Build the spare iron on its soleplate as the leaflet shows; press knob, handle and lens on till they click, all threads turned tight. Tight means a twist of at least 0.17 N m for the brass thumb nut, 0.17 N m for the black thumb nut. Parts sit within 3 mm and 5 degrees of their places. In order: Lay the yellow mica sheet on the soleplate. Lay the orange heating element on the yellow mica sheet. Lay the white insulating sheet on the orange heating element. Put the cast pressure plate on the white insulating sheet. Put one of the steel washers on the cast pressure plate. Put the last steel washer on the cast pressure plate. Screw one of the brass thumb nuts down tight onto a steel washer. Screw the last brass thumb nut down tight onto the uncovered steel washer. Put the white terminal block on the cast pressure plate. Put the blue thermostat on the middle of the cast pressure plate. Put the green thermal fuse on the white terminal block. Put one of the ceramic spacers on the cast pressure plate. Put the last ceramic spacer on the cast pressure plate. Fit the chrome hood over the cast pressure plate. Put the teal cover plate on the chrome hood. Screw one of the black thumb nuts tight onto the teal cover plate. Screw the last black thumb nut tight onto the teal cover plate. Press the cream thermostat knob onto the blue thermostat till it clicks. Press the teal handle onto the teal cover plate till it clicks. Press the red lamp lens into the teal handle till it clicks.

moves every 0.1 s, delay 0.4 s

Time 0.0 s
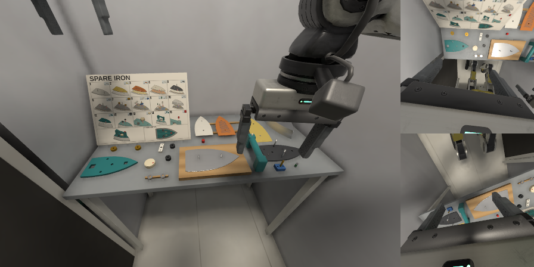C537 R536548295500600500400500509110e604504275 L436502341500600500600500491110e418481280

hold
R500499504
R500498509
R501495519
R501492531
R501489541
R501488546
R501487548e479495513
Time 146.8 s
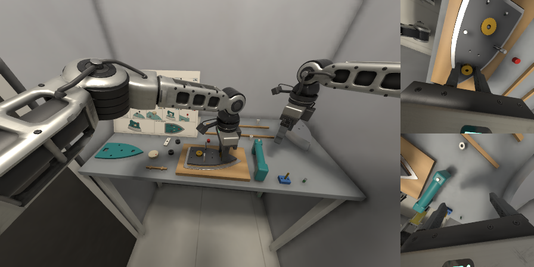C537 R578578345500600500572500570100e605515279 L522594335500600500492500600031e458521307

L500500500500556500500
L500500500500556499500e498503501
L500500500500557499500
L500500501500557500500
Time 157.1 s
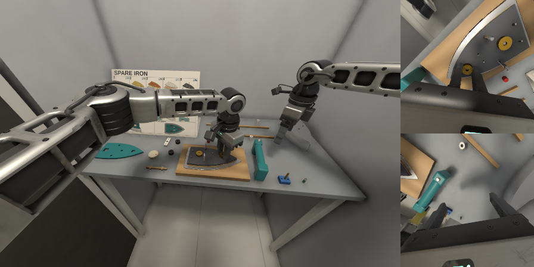C537 R578578345500600500572500570100e605515279 L522594335500600500448500586022e456532309

L500500500500444500500
L500500500500444500500
L500501500500444500500e501497500
L500500500500444501500
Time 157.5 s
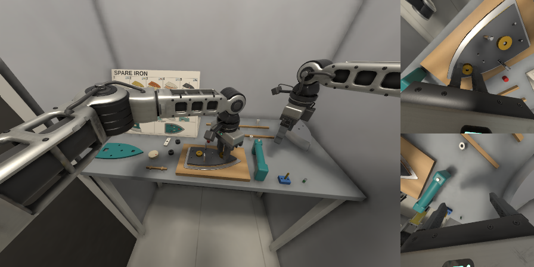C537 R578578345500600500572500570100e605515279 L522593335500600500439500579032e456532309

L500500499500444501500
L500500500500443500500
L499500500500443500500e499497500
L500500500500444500500
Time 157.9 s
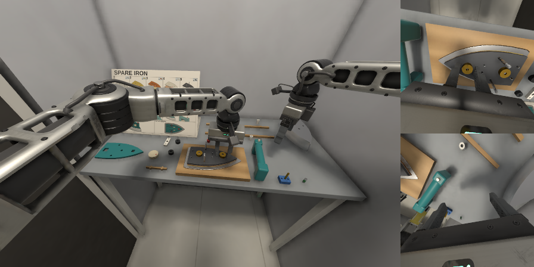C537 R578578345500600500572500570100e605515279 L522593335500600500400500509032e456530308

L500500500501444501500
L500500500500444501500e501495499
L500500500500444500500
L500500500500443500500
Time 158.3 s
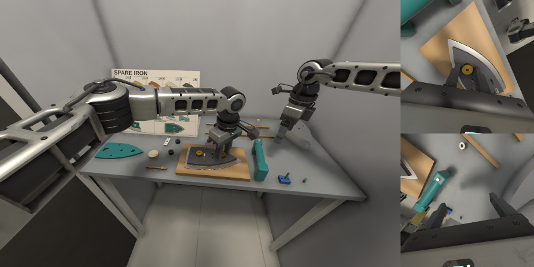C537 R578578345500600500572500570100e605515279 L522593335500600499427500432032e456530308

L500500500500443500500
L500500500500444500500e502495500
L500500500500444501500
L500499500500444500500
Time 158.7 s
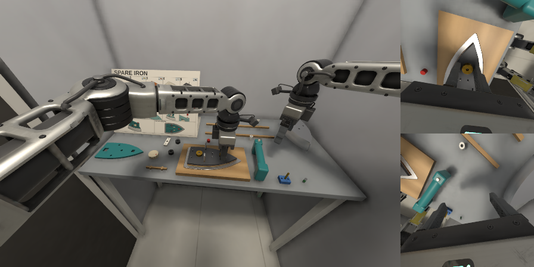C537 R578578345500600500572500570100e605515279 L522593335500600500500500400032e456528308

L500500500500444500500e501497500
L500500500500444500500
L500500500500443501500
L500500500500443501500e503494499
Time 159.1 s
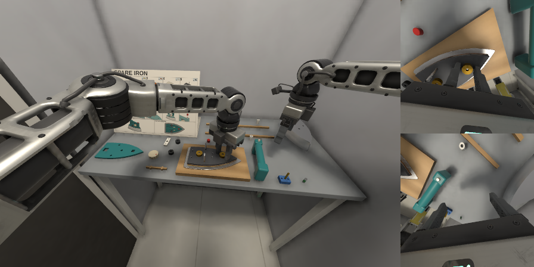C537 R578578345500600500572500570100e605515279 L522593335500600500574500433032e457527308

L500500500501444500500
L500500500501444500500
L500500500500444500500e501495499
L500500500500444500500
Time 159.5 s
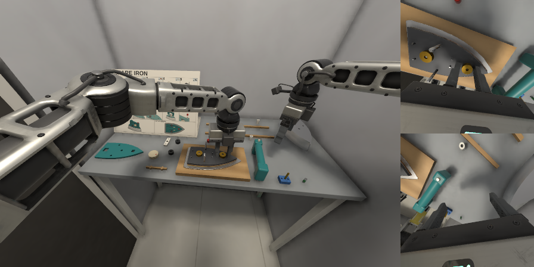C537 R578578345500600500572500570100e605515279 L522593335500600500599500510032e457526308

L500500500500444500500
L500500500500447500500e502494499
L500500500500466500500
hold
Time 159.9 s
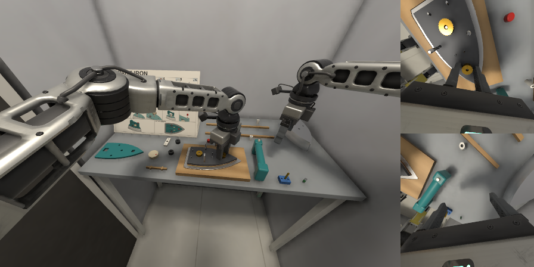C537 R578578345500600500572500570100e605515279 L522593335500600500560500580032e458524308

hold
hold
hold
hold
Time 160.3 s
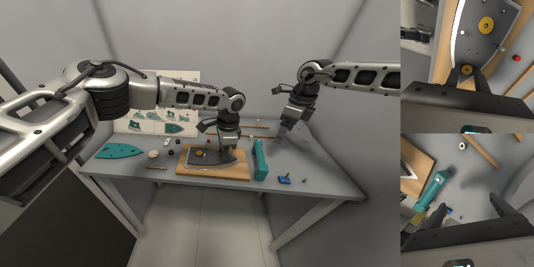C537 R578578345500600500572500570100e605515279 L522593335500600500494500600032e458521307

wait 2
L500501500500523500487
L500501500500546500500
L500500500500555500500e500505501
L500500500500556500500
L500500500500557500500
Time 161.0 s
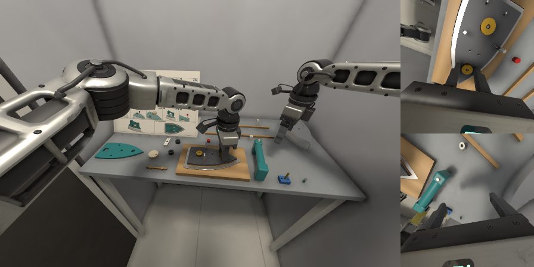C537 R578578345500600500572500570100e605515279 L522593335500600500493500600032e458522307

L500500500500557500500e500504501
L500500500499556500500
L500500500499556500500
L500500500499556500500e499503500
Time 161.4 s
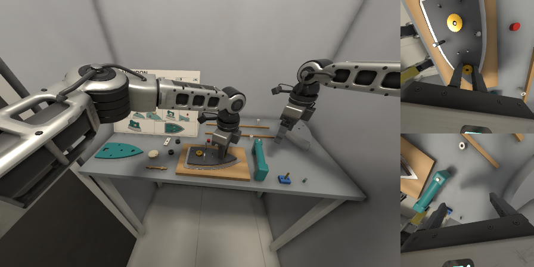C537 R578578345500600500572500570100e605515279 L522593335500600500562500579022e457524308

L500500500500556499500
L500500500500557499500
L500500500500557500500e499502500
L500500500499556500500
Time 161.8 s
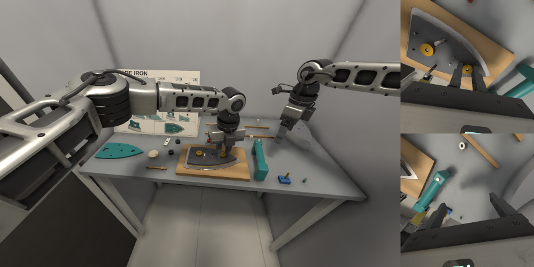C537 R578578345500600500572500570100e605515279 L522593335499600500600501507022e457526308

L500500500499556500500
L500500500500556500500e499502500
L500500500500557499500
L500500500500557499500
